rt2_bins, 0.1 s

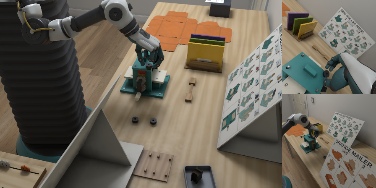R 531 -403 138, 0 -1 -100, 99 -14 0, 27, tips 15 25 124, 24 67 125, 6 67 125, -10 40 60, -22 40 54. Base. Camera 522 -1341 720, -2 79 -61, 100 1 -1

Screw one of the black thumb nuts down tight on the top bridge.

0 128 129 127 128 128 130 206 128 128 128 128 128 128 128 130 128 128 128 128 128 128 128 128 128 128
